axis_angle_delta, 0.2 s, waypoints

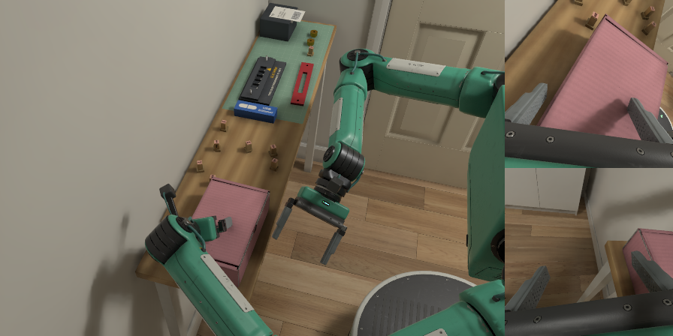R 473 147 86, 24 81 -53, 93 -3 37, 110. L 698 149 76, 0 -70 -72, -93 -27 26, 108. Base. Camera 412 739 975, 19 -65 -74, -96 -28 0

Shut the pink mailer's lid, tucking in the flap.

right position: -1.3 -1.0 1.0; rotation: 0.05 0.74 0.67 0.2
left position: 0.0 0.0 -0.7; rotation: 0.59 -0.80 -0.05 0.4; gripper: 10.8
base: 0.0 0.0 0.0
